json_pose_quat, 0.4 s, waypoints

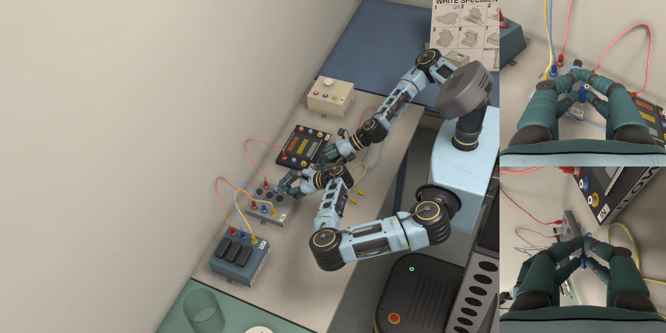R 504 -57 81, 67 54 -50, -38 -33 -86, 0, tips 19 -3 129, 19 6 130, -19 11 131, -19 -10 131. L 569 106 131, 87 7 -48, 26 -91 33, 0, tips 19 2 131, 19 -6 132, -19 -11 131, -19 10 130. Base. Camera -4 1067 1615, 38 -51 -77, -88 -45 -13
{"right": {"position": [0.504, -0.057, 0.081], "rotation": [0.448, -0.785, 0.369, -0.217], "gripper": 0.000, "thumb": [0.019, -0.003, 0.129], "index": [0.019, 0.006, 0.130], "middle": [-0.019, 0.011, 0.131], "ring": [-0.019, -0.010, 0.131]}, "left": {"position": [0.569, 0.106, 0.131], "rotation": [0.077, 0.837, 0.203, 0.503], "gripper": 0.000, "thumb": [0.019, 0.002, 0.131], "index": [0.019, -0.006, 0.132], "middle": [-0.019, -0.011, 0.131], "ring": [-0.019, 0.010, 0.130]}, "base": [0.000, 0.000, 0.000]}

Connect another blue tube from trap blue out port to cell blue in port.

{"right": {"position": [0.533, -0.069, 0.088], "rotation": [0.383, -0.813, 0.168, -0.406], "thumb": [0.019, 0.024, 0.109], "index": [0.019, -0.035, 0.093], "middle": [-0.019, -0.034, 0.093], "ring": [-0.019, 0.034, 0.093]}, "left": {"position": [0.588, 0.096, 0.127], "rotation": [0.015, 0.801, 0.174, 0.573], "gripper": 0.001, "thumb": [0.019, -0.029, 0.106], "index": [0.019, 0.039, 0.090], "middle": [-0.019, 0.032, 0.095], "ring": [-0.019, -0.032, 0.095]}}
